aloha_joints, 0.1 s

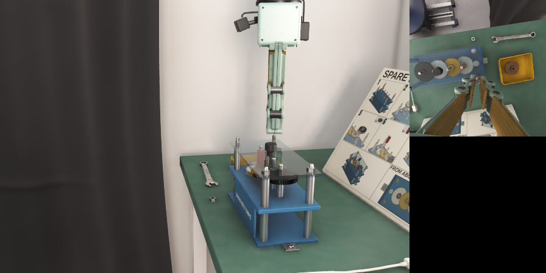R joints 44 51 75 0 53 -117, 707 -651 170, 0 0 -100, 96 -29 0, 12. Torso joints 202. Base. Camera -143 -348 370, 95 -17 -25, -18 -98 0
[0.764, 0.893, 1.317, -0.007, 0.930, -2.034, 0.07, 0.202, 0.000, 0.000, 0.000]

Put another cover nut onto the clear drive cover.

[0.764, 0.897, 1.320, -0.007, 0.922, -2.043, 0.00, 0.202, 0.000, 0.000, 0.000]
